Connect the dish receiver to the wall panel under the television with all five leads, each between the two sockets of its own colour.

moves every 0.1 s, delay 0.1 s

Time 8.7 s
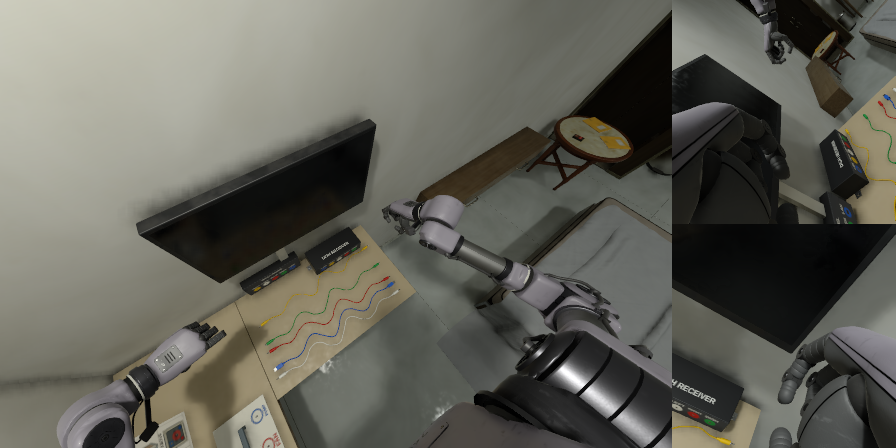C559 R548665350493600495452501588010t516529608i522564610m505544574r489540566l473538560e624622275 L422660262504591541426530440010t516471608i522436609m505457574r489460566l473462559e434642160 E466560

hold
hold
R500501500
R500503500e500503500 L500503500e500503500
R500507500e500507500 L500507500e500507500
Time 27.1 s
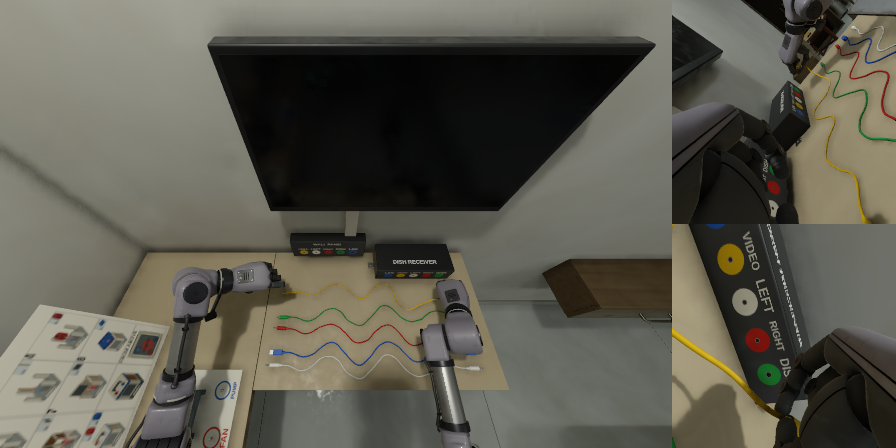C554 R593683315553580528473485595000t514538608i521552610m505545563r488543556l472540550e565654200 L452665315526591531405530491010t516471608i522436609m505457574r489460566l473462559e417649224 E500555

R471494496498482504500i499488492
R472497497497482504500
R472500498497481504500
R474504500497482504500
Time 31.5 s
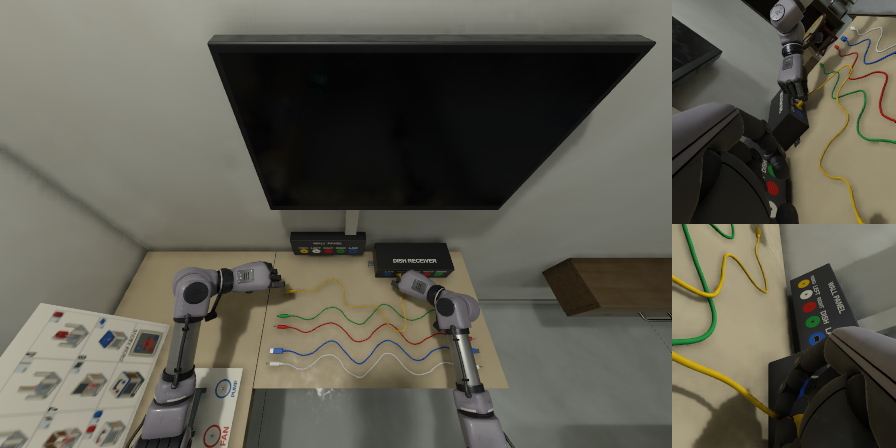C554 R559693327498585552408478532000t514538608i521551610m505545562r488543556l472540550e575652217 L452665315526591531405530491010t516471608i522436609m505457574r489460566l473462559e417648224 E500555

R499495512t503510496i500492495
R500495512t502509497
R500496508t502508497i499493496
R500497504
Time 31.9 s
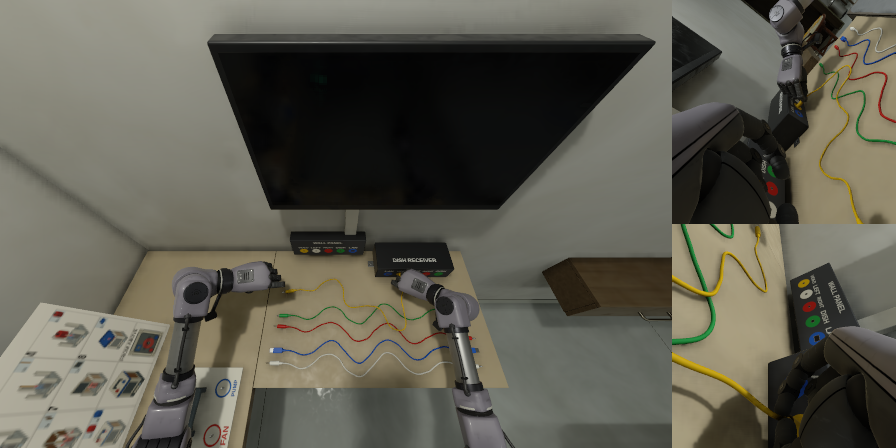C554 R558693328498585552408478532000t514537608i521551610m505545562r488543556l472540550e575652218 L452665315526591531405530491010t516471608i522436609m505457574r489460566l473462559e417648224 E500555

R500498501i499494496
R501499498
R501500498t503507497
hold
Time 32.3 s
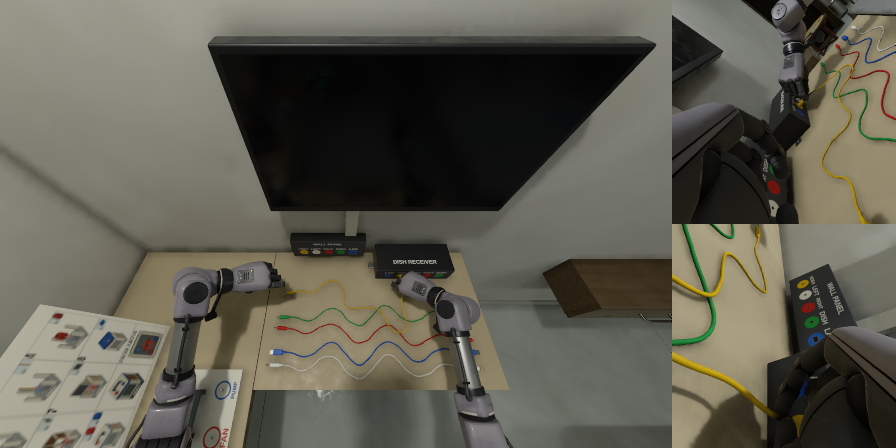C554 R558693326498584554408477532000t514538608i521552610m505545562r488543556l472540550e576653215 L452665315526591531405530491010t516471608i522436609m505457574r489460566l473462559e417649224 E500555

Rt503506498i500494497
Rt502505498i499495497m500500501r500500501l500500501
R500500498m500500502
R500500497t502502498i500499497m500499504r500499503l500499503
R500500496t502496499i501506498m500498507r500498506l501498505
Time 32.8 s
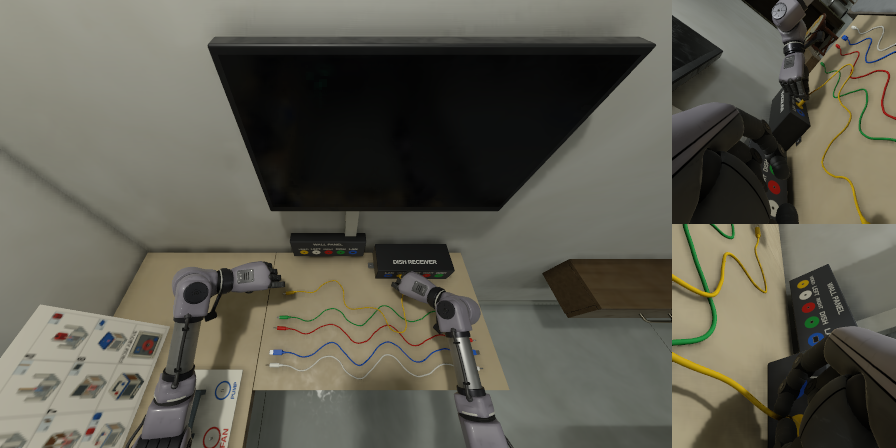C554 R559693326498584554408477532000t514538609i521552611m505545563r488543556l472540551e576653215 L452665316526591531405530491010t516471608i522436609m505457574r489460566l473462559e417649224 E500555

R500499495t502491501i501511499m500499508r500498508l500499506
R500498495t501491500i501511500m500500507r500498507l500499505
R500494496l500499504
R500489495t500498500l500499502
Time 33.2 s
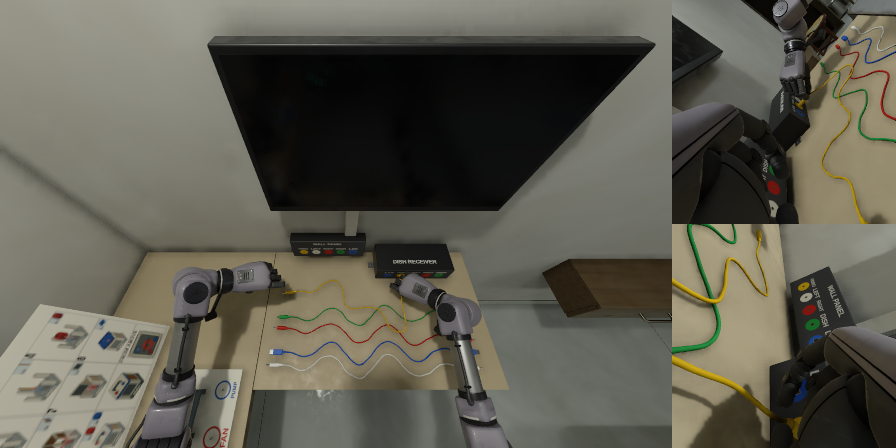C554 R559693325498585553408477532007t515531609i522562609m505543572r489540565l473538558e576653214 L452665315526591531405530491010t516471608i522436609m505457574r489460566l473462559e417649224 E500555

R500480490m500500501
R500474485500501500500
R501477486500507499500i500499500
R501484490500513499500
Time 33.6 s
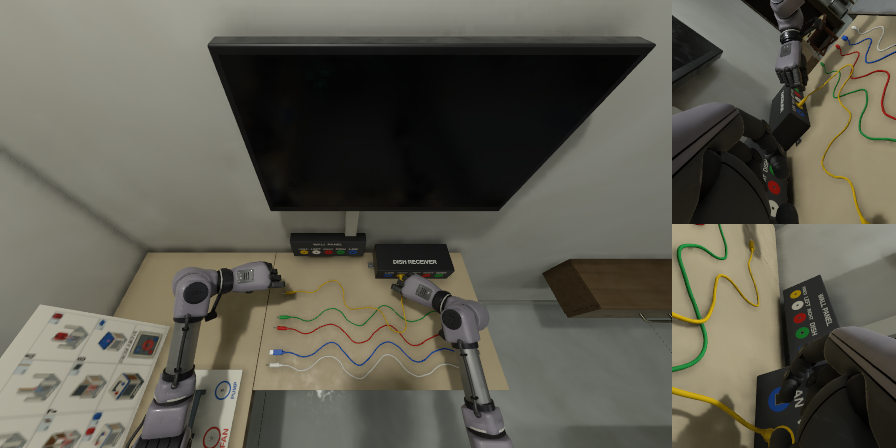C554 R559685320498584554408477532010t515529609i522565609m505543574r489540566l473538560e578652209 L452665315526591531405531491010t516471608i522436609m505457574r489460566l473462559e417649224 E500555

R503488492501516498500
R507489491501517497500
R511490491501517497500
R514492491501517498500
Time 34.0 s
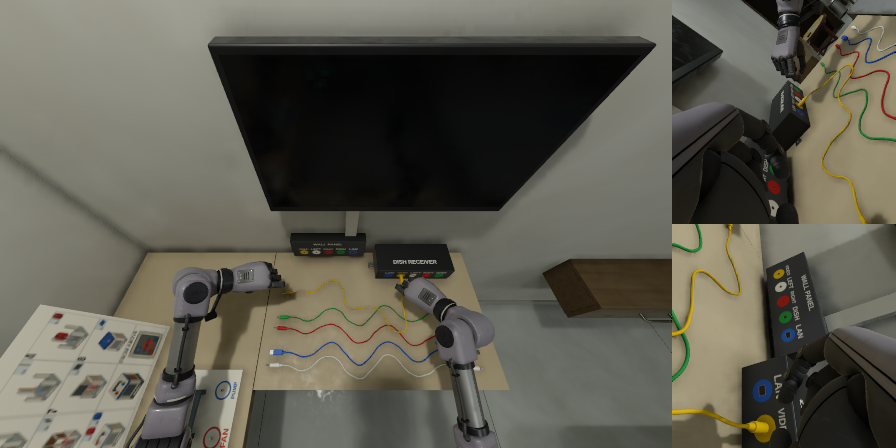C554 R561678316512584553417480552010t515529609i522564609m505543574r489540566l473538560e570654201 L452665315526591531405530491010t516471608i522436609m505457574r489460566l473462559e417649224 E500555

R516494492501518498500
R518495492501518497500
R519496492501518497500
R521498493501517497500
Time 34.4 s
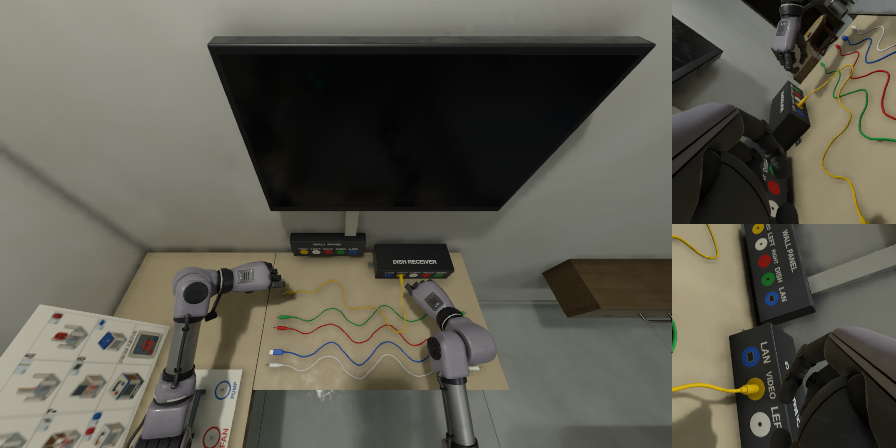C554 R569675312529583548433481572010t515529609i522564609m505543574r489540566l473538560e563654195 L452665315526591531405530491010t516471608i522436609m505457574r489460566l473462559e417649224 E500555

R523500493501517497500
R524502493501518497500
R524503494501518497500
R523504495500518497500
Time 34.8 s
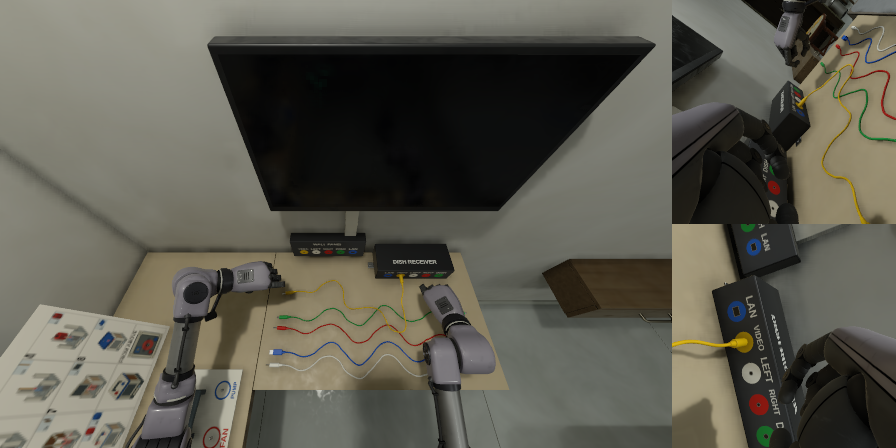C554 R579675309543581540454482587010t515529609i522564609m505543574r489540566l473538560e560654191 L452665315526591531405531491010t516471608i522436609m505457574r489460566l473462559e417649224 E500555

R523506495500518497500
R523507496501518497500
R522509496501518497500
R521510497501518497500
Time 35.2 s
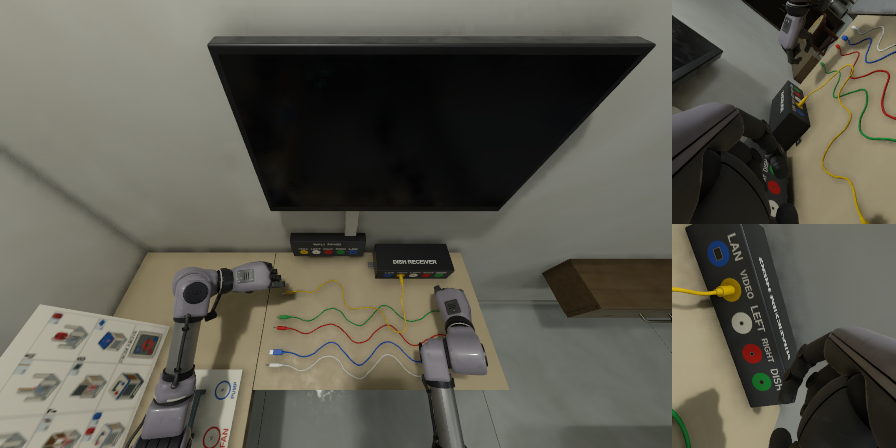C554 R590677306555579528477482596010t515529609i522564609m505543574r489540566l473538560e560654191 L452665315526591531405530491010t516471608i522436609m505457574r489460566l473462559e417649224 E500555

R519511498501517497500
R517512499501517497500
R515514499500518497500
R513515499500517497500
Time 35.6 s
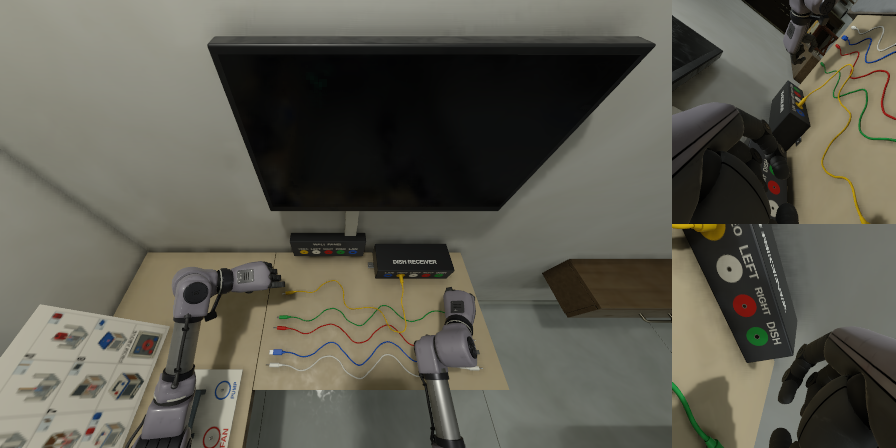C554 R599682305563576513502481598010t515529609i522564609m505543574r489540566l473538560e561654195 L452665315526591531405530491010t516471608i522436609m505457574r489460566l473462559e417649224 E500555

R509518499501510498500
R506520498501504499500
R504513498500501500500
hold
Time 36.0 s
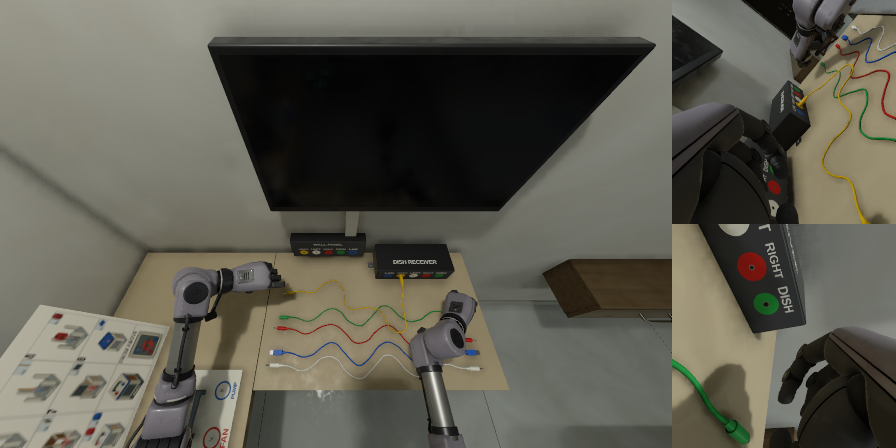C554 R603689304567574503518480596010t515529609i522564609m505543574r489540566l473538560e561655198 L452665315526591531405530491010t516471608i522436609m505457574r489460566l473462559e417649224 E500555

R500500501
hold
R500501500
R499507500
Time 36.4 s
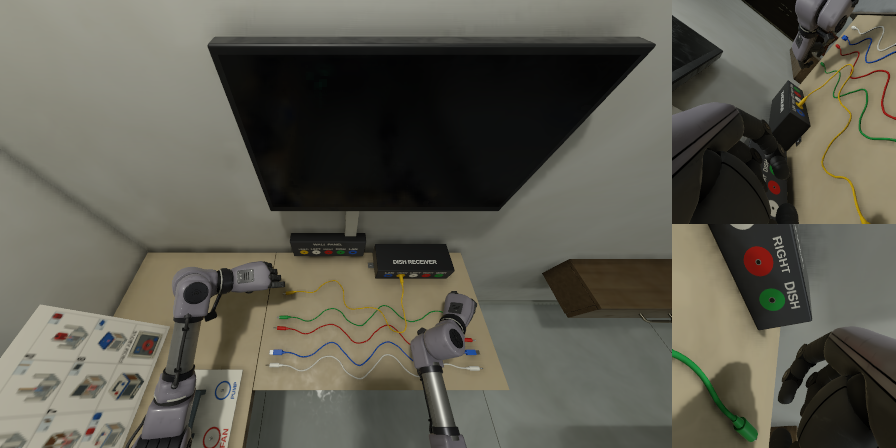C554 R603690304567574503518480596010t515529609i522564609m505543574r489540566l473538560e561655199 L452665315526591531405530491010t516471608i522436609m505457574r489460566l473462559e417649224 E500555

R498514500
R498518499
R498520499
R499516499
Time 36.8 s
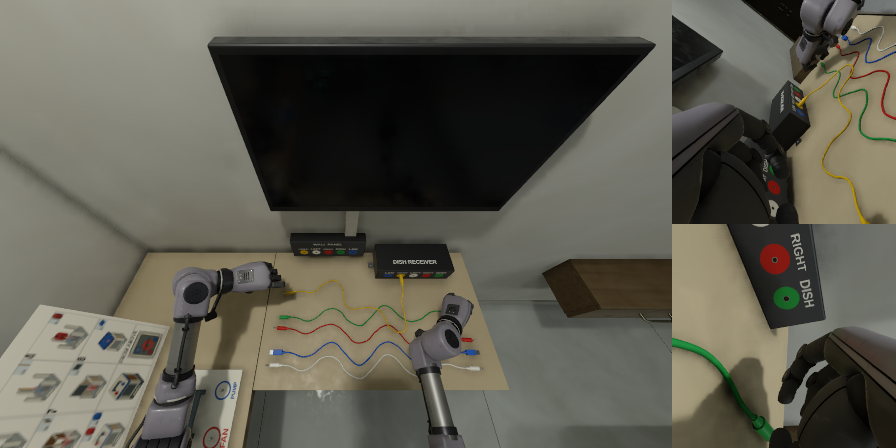C554 R603695303567574503518480596010t515529609i522564609m505543574r489540566l473538560e561655199 L452665315526591531405530491010t516471608i522436609m505457574r489460566l473462559e417649224 E500555

R500511500
hold
hold
hold
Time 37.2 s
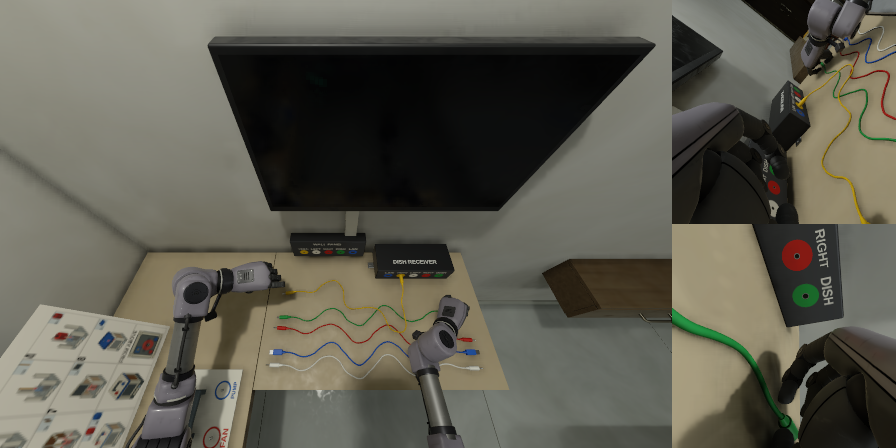C554 R603700304567574503518480596009t514529608i522564609m505543574r489540566l473538560e561655199 L452665316526591531405530491010t516471608i522436609m505457574r489460566l473462559e417649224 E500555

Rt502502501i500497501
Rt502504501i500496501
Ri500495500
Rt501503500i499495500
R500503498499500500500t501503500i499495500
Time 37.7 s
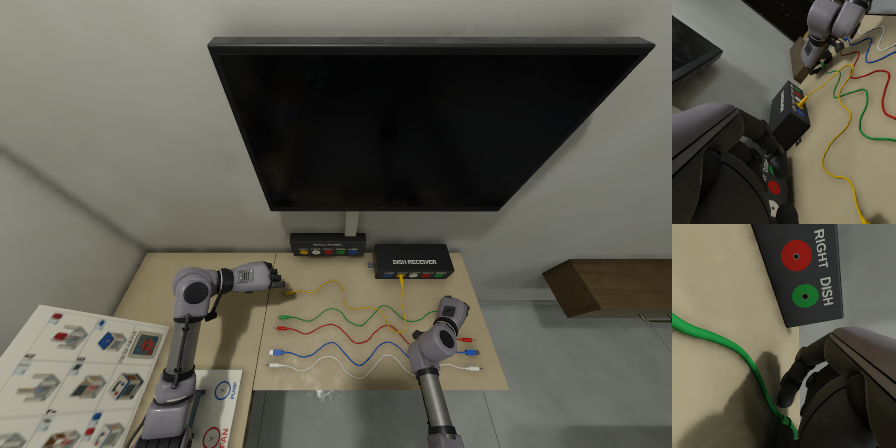C554 R603700304567574503518480596004t514532608i522560610m505543574r489540566l473538560e561655199 L452665316526591532405530491010t516471608i522436609m505457574r489460566l473462559e417649224 E500555

Ri499495500
Rt501503500i500495500
Rt500503500i499495500
Rt500504500i499495500
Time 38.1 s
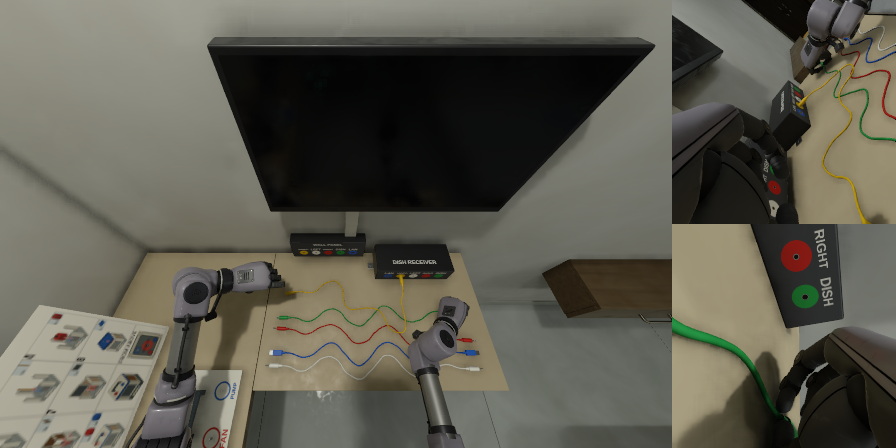C554 R603700304567574503518480596000t515535608i522555609m505543574r489540566l473538560e561655199 L453665316526591532405530491010t516471608i522436609m505457574r489460566l473462559e417649224 E500555

Rt500504500i499495500
Rt501501499i500498499
Rt501504497i500495497m500500498r500501498l500500498
Rt501505497m500500497r500500497
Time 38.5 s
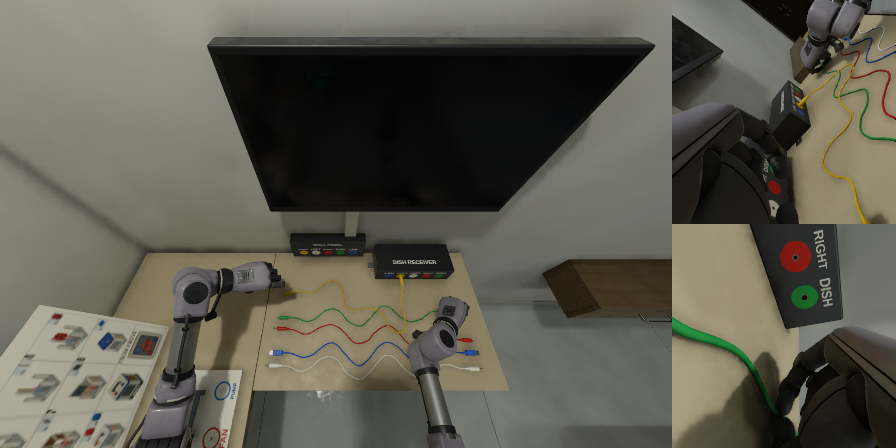C554 R603700304567574503518480596000t515537609i521554610m505543574r489540566l473537560e561655200 L453665316526591532405530491010t516471608i522436609m505457574r489460566l473462559e417649224 E500555

Rm500500497r500500497l500500497
Rm500500497r500500497
Rm500500497r500500497l500500498
Rm500500497r500500497l500500498
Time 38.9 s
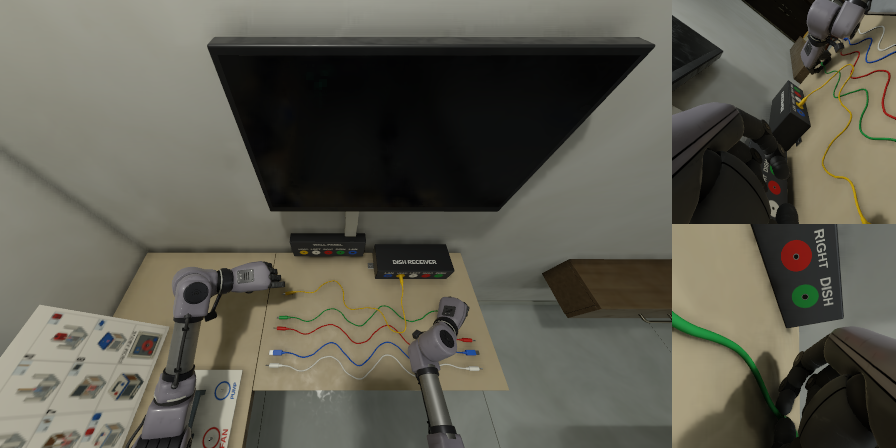C554 R603700304567574503518480596000t515537608i521554609m505543570r489540562l473538556e561655200 L453665316526591532405530491010t516471608i522436609m505457574r489460566l473462559e417649224 E500555

R500502497t502508496i500492496m500500497r500501497l500500498
R500500497t502512495i499488494m500500497l500501498
R500495498499497500500t502512494i499488493m500500497r500501498l500501498
R500488499499493501500m500500497r500501498l500501498
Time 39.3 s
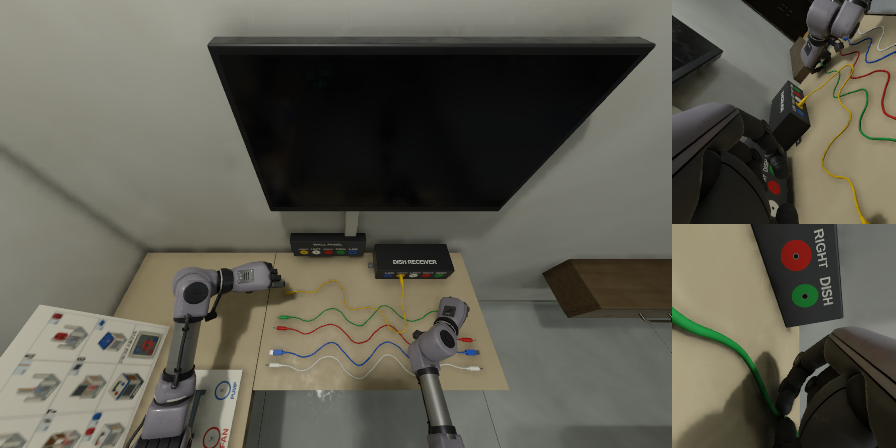C554 R603700303567575503518481597000t514538609i521553610m505543566r488541559l473538554e561655199 L452665316526591531405530491010t516471608i522436609m505457574r489460566l473462559e417649224 E500555

R500484500499489502500t503509496i499491495m500501498r500501498l500501498
R499484501499485503500t503505498i500495497m500501498
R498485501498483503500r500501499l500501499
R497486502498483503500t503506497i500493496m500501499l500501499
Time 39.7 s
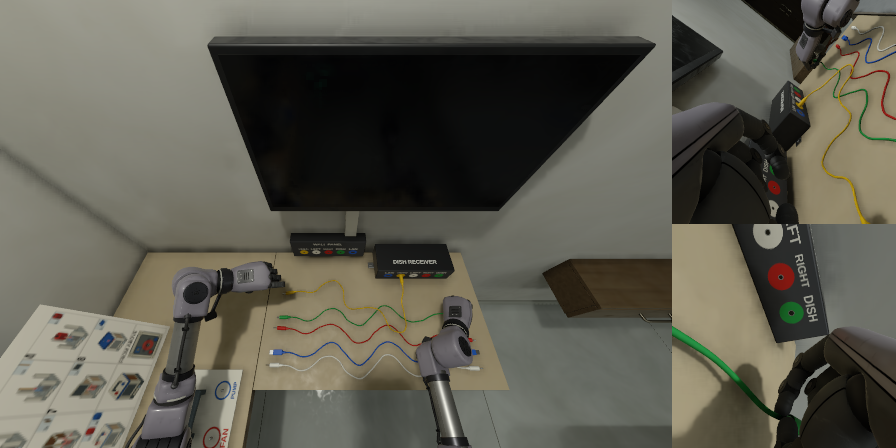C554 R602693304562577513500483599000t513539608i521552610m505544563r488542556l472539552e565654195 L452665315526591531405530491010t516471608i522436609m505457574r489460566l473462559e417649224 E500555

R496487503498483504500t503508496i499492495
R496488504498483504500t503506497i500493496
R496491504498483504500t503505498i500494497
R496493505498483504500
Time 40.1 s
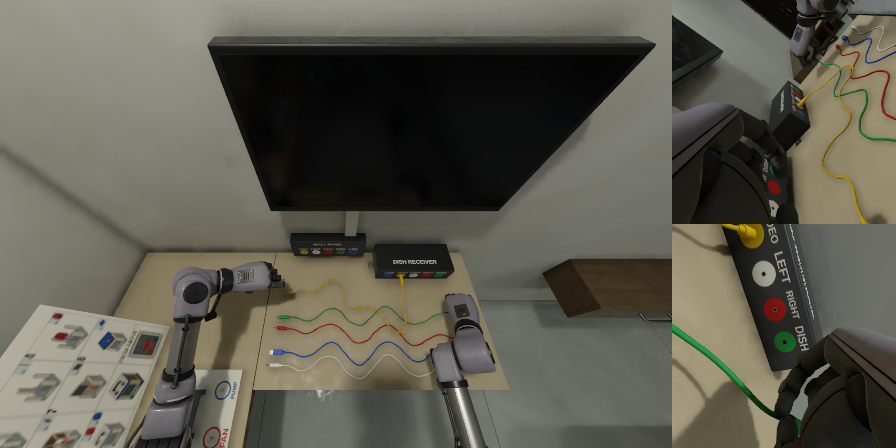C554 R600688306553580526476485596000t513539608i521552610m505545562r488543556l472540551e573652191 L452665315526591531405531491010t516471608i522436609m505457574r489460566l473462559e417649224 E500555

R496494505498482504500
R496496505498482504500t503507497i500493496
R496498506498483504500t503508496i499492495
R496500506498483504500t503509496i499491494
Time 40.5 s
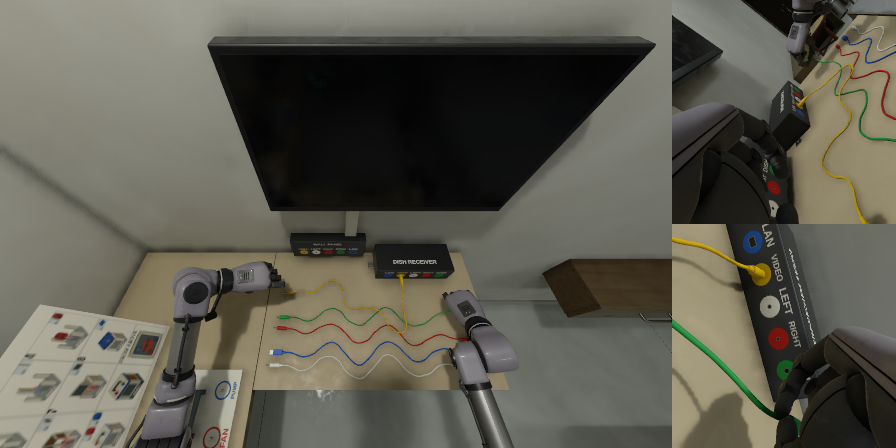C554 R598686308541584536452486586000t513538608i521552610m505545562r488543556l472540551e585648190 L452665315526591531405530491010t516471608i522436609m505457574r489460566l473462559e417649224 E500555

R497501507498483504500t503511495i499490493
R498502507498482504500t504512494i499489492
R498504507498482504500i499488492
R498505507498483504500
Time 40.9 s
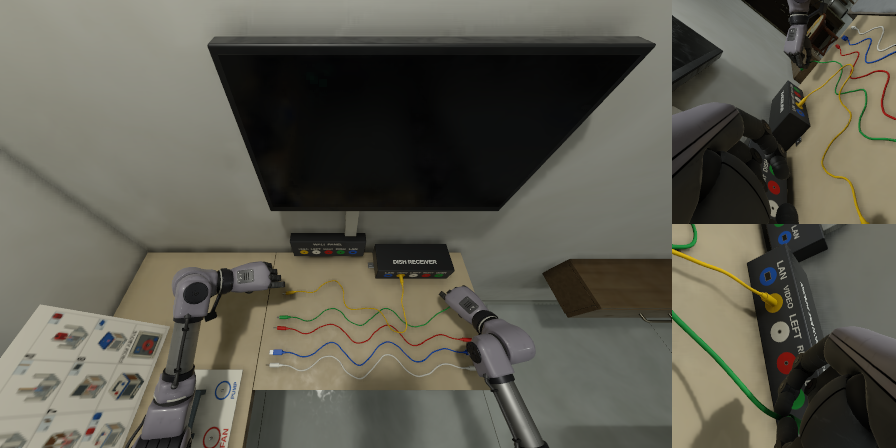C554 R596687312526587543431486571000t513539608i521552610m505545562r488543556l472540551e598643194 L452665315526591531405530491010t516471608i522436609m505457574r489460566l473462559e417649224 E500555

R498506507498483504500
R499506507498483504500
R500507507498483504500
R500507507498483504500
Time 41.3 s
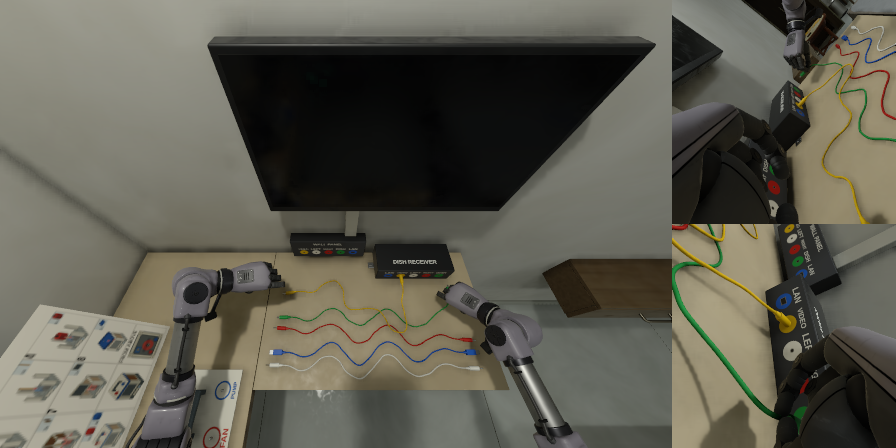C554 R595690315511589545416484552000t513539608i521552610m505545562r488543556l472540551e607639201 L452665315526591532405530491010t516471608i522436609m505457574r489460566l473462559e417649224 E500555

R499508510498486504500
R499510515
R498509513t503510495i499490493
Rt503507497i500493496
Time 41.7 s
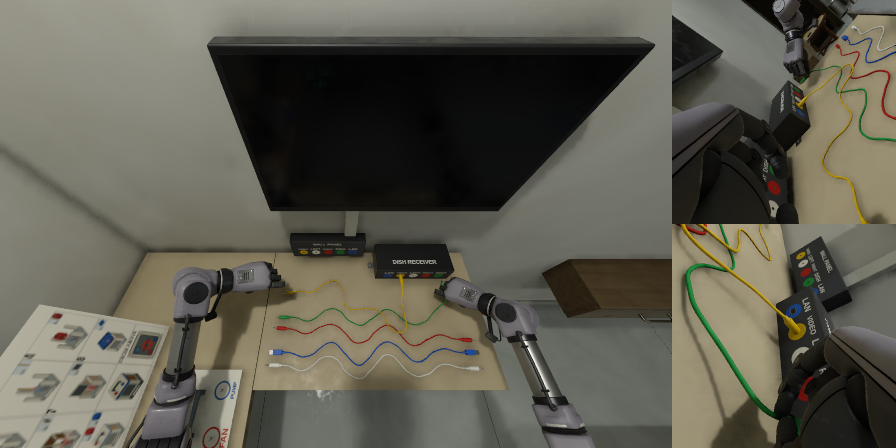C554 R594693320500590544410481539000t513539608i521552610m505545562r488543556l472540551e607639212 L452665316526591532405530491010t516471608i522436609m505457574r489460566l473462559e417649224 E500555

R500501500t503506497i500494496
hold
hold
R498499503500499500500
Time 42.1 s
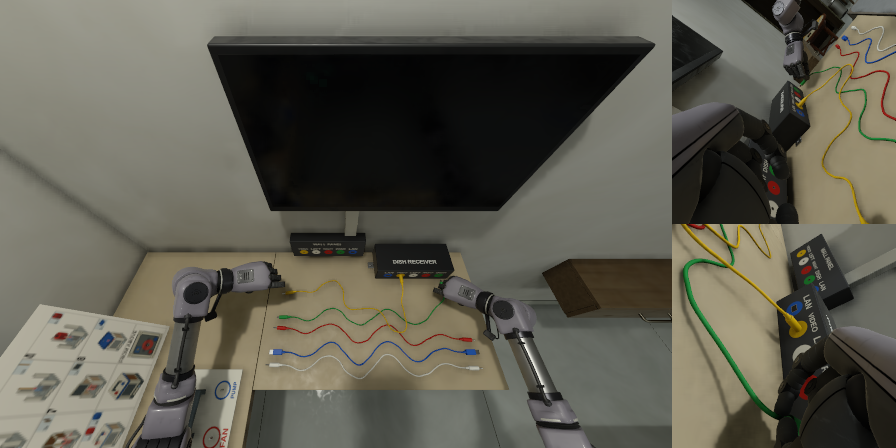C554 R594694321500590544410481539000t513539608i521552610m505545562r488543556l472540551e606639214 L452665315526591531405530491010t516471608i522436609m505457574r489460566l473462559e417649224 E500555

R498498506500498500500
R498498508501498500500
R499499507501498500500
R499499505
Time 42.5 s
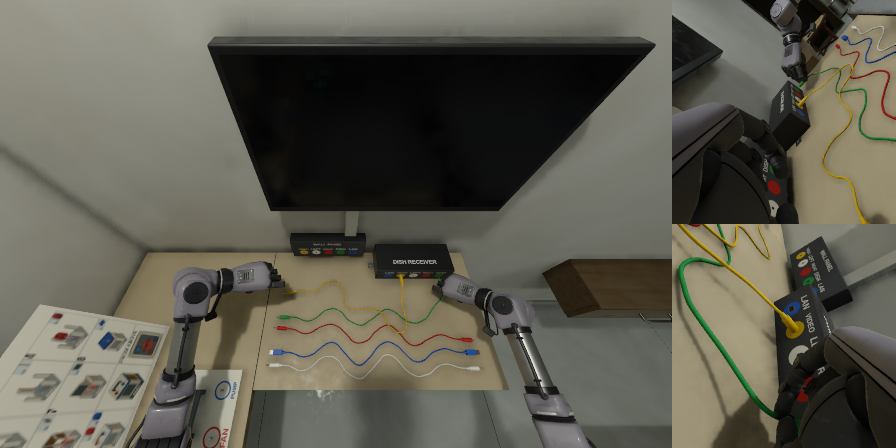C554 R593693323499590545409481536000t513539608i521552610m505545562r488543556l472540551e605640216 L452665316526591532405530491010t516471608i522436609m505457574r489460566l473462559e417649224 E500555

R500499505
R500500505
R500500504
R500499503
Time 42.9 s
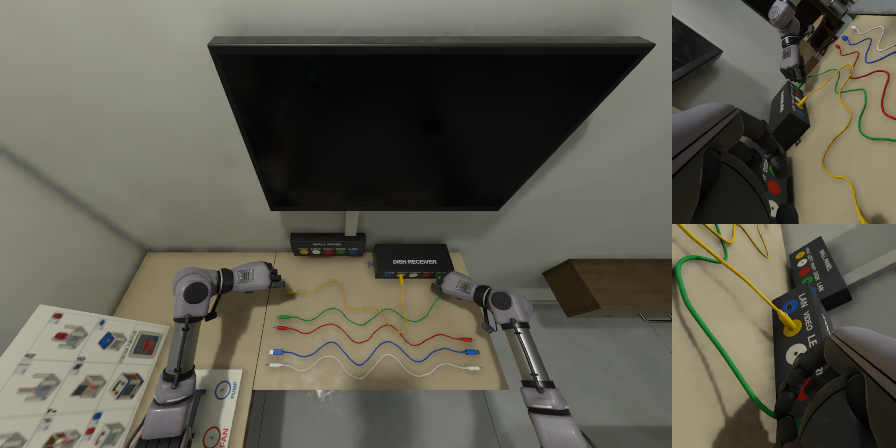C554 R593693325498590544409481536000t513538608i521552610m505545562r488543556l472540551e604640219 L452665315526591531405530491010t516471608i522436609m505457574r489460566l473462559e417649224 E500555

Rt503507497i500493496
Rt503508496i499492495
Rt503510496i499491494
Rt503511495i499489493
R500499504501500500500t504512494i499488492
R501498506503500500500
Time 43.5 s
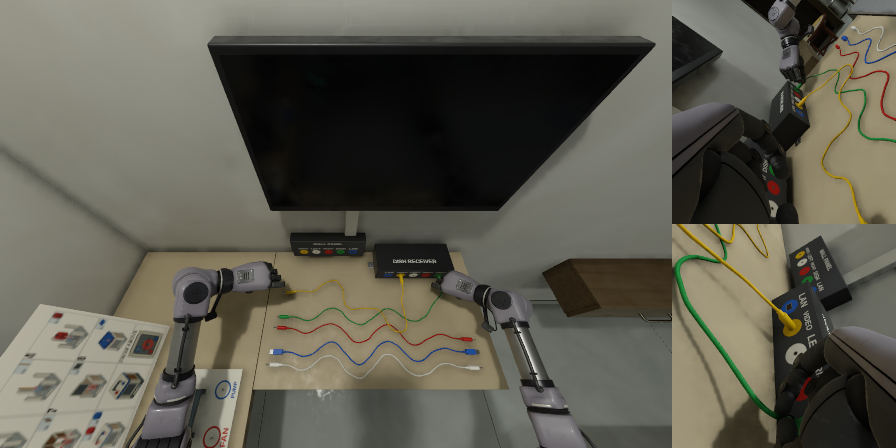C554 R593693325498590544409481536000t513538608i521552610m505545562r488543556l472540551e604640219 L452665315526591531405530491010t516471608i522436609m505457574r489460566l473462559e417649224 E500555

R500498507504500500500
R500498508504500500500
R500497509504500500500
R500496510504500500500
